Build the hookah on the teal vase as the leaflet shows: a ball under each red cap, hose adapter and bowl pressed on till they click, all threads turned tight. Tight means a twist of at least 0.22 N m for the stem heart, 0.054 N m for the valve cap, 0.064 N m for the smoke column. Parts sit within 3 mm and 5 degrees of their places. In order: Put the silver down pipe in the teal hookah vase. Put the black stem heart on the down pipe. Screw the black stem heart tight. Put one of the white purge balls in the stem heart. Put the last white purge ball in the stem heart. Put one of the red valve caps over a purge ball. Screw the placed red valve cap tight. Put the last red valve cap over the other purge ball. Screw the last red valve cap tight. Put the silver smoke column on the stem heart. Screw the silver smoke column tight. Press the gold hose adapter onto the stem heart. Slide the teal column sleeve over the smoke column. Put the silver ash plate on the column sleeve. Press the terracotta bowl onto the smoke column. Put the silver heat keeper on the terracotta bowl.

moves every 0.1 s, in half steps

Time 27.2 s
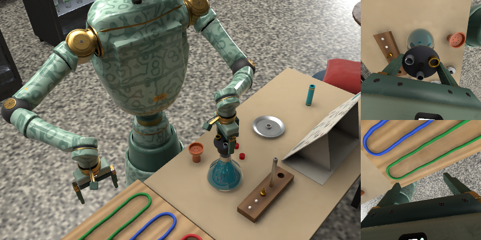C542 R416751442500600499414499449110e355687480 L528750493500600500464500593083e551712560

L502512502
L500514500
L500516500e488516506
L500526502
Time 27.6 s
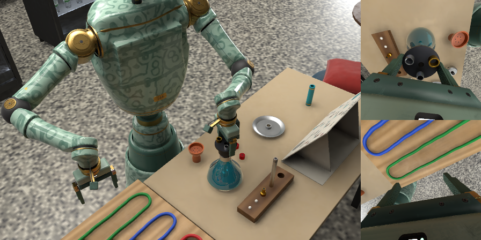C542 R416751442500600499414499449110e355687480 L528754493500600500464500593083e550714561

L498536502
L498532500
L498522500
L500510500
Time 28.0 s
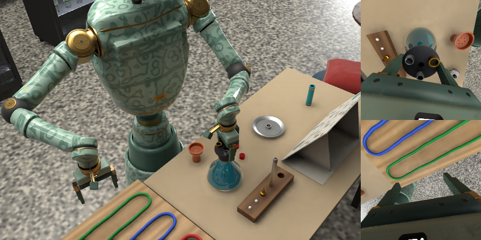C542 R416751442500600499414499449110e355687480 L528760493500600501464500593083e547718562

hold
hold
hold
L498506500498542500500
L498506498498584500500
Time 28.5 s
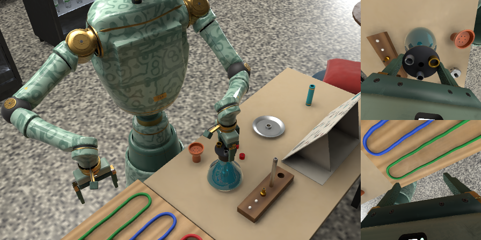C542 R416751442500600499414499449110e355687480 L528760493500600500475500597083e547717562

L498506498500602502500e494506502
L498506498500604502500
L498506498500604502500
L498506498500604500500
